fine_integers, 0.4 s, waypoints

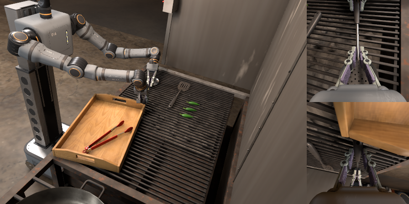R 652 87 25, 2 43 -90, -96 -23 -14, 25. L 609 268 23, 22 -70 -68, -97 -22 -8, 8. Camera 1083 -987 869, -26 76 -59, 91 40 11
65200,8732,2453,-21853,16671,3513,2453,60880,26760,2350,19581,-16110,9222,827

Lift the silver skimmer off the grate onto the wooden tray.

65169,8758,2407,-21865,16683,3514,2157,60841,26752,2206,19582,-16113,9163,0
